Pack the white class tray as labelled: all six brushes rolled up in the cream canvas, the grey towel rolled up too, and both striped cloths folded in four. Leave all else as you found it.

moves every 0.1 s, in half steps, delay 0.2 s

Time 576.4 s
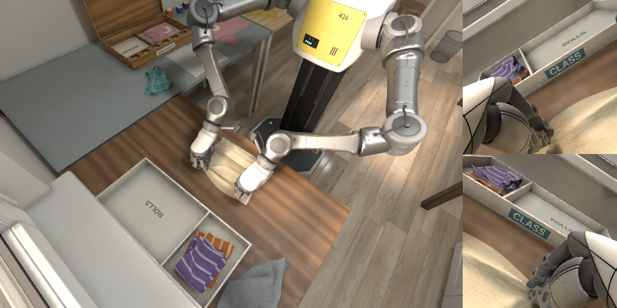C556 R485692363505599490436495423000t518548632i526559636m507558635r489553631e478605467 L517689337489599503564505577000t518452633i526443636m506448633r489443631e628623354

Rt502519491 L503498505t499506500i501494500m500495501r500496500
Rt502519491 Lt500502500i501492501r500498500
Rt502519491 L503498503t499505500i500492500m500495500r500495500
Rt502519491 L505498504t500502500i499497499m500498500r500498500
Rt502519491 L504498506t499504500i499497499m500495500r500495500
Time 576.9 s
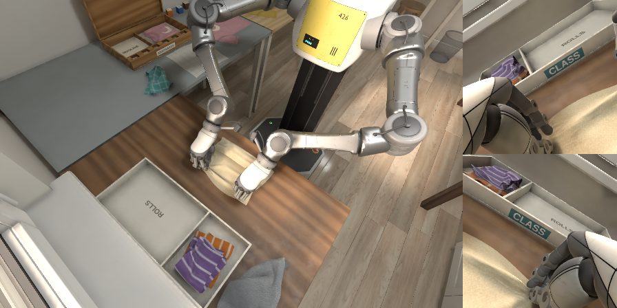C556 R485692363505599490436495423000t518548632i526559636m507558635r489553631e478605467 L517689337489599502564505577008t517461634i526437637m506438635r489438631e628624354

Rt502519491 Lt500501501i499499499m500498500r500497500
Rt502519491 L503498505499500497500t499504501i500495500m500495500r500495500
Rt502519491 L503498505i500498500m500497500r500498500
Rt502519491 L503498505t499505500i500495500m500495500r500495500
Rt502519491 Lt499507500i500493500m500493500r500493500
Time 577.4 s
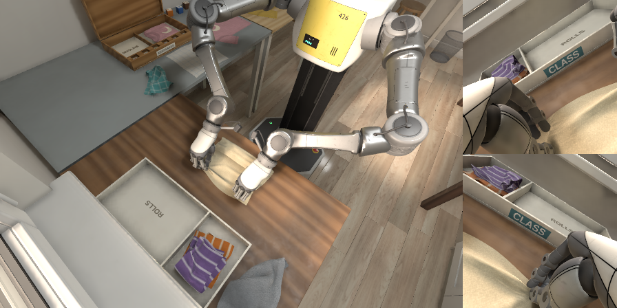C556 R485692363505599490436495423000t518548632i526559636m507558635r489553631e478605467 L518689338490599502564505577018t516466635i525432636m506432635r489432631e628623354

Rt502519491 L503498503t499509500i500490500m500490500r500490500
Rt502519491 Lt498510500i500489500m500489500r500489500
Rt502519491 Li500493500
Rt502519491
Rt502519491
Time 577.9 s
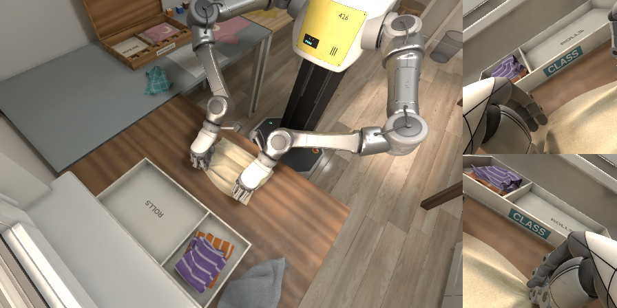C556 R485692363505599490436495423000t518548632i526559636m507558635r489553631e478605467 L518689338490599502564505577043t514478635i525419636m506419635r489418631e628624354

Rt502519491
Rt502519491 Lm500501500r500501500
Rt502519491 L501502503
Rt502519491 L501506503t500499500i500501500r500502500
Rt502519491 L501506503m500501500
Rt502519491 L501506503i500502500m500501500
Rt502519491 L501506503
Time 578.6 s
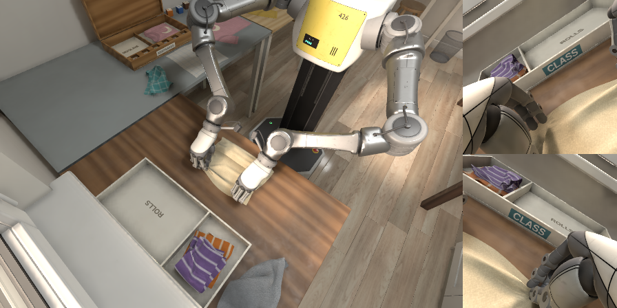C556 R485692363505599490436495423000t518548632i526559636m507558635r489553631e478605467 L518691338490599502564505577044t514479635i525419636m506419635r489419631e628624354

Rt502519491 L501504503
Rt502519491
Rt502519491
Rt502519491
Rt502519491 Lt500499499
Rt502519491 L501504503t500498500i500502500m500502500r500502500
Rt502519491 L503504503t500496500i500503500m500501500r500505500
Rt502519491 Lt501490499i499505499m500502499r500506500
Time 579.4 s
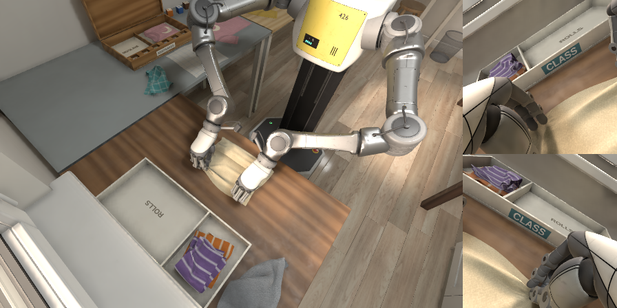C556 R485692363504599490436495423000t518548632i526559636m507558635r489553631e478605467 L518691338490600502564505577042t514478634i525421636m506420635r489419631e628625354

Rt502519491 L503504503497500501500t500498500i500502500m500503500r500501500
Rt502519491 L503504503t500498500i500502500m500501500r500502500e502500501
Rt502519491 L504504506t500491498i500506499m500503500r500504500
Rt502519491 L504504506499500502500t501481495i499512497m500506498r500505500
Rt502519491 Lt502477493i499514496m500508498r500504500
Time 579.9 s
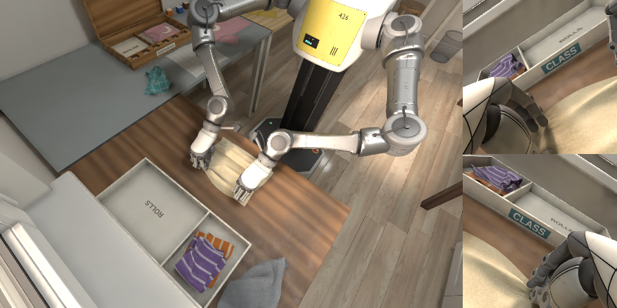C556 R485692363505599490436495423000t518548632i526559636m507558635r489553631e478605467 L519691339490599501564506577032t515472634i525425635m506423635r489425631e629624354

Rt502519491 L503500503497500501500t501483494i499510497m500507498r500504500
Rt502519491 Lt499491497i499506498m500505499r500504500
Rt502519491 L503496505t499494499i499506499m500504500r500504500
Rt502519491 L503496505499500502500t499494498m500503500r500503500
Rt502519491 Lt499493498i499508498m500503500r500503500
